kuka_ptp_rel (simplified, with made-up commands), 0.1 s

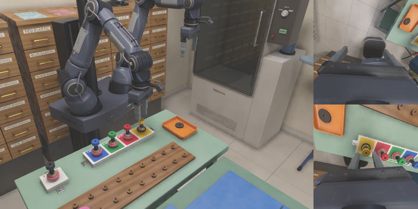R joints -63 43 -77 101 24 66 157, 439 -178 101, 0 0 -100, 10 -100 0, 40. L joints -24 14 -11 78 -17 93 13, 442 214 259, 0 0 -100, 0 -100 0, 110. Torso joints 459. Base. Camera 928 -832 624, -46 73 -50, 84 54 1

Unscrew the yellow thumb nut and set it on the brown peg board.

R: PTP_REL {A1 0.11, A2 0.11, A3 0.16, A4 0.20, A5 0.13, A6 -0.30, A7 -0.07}
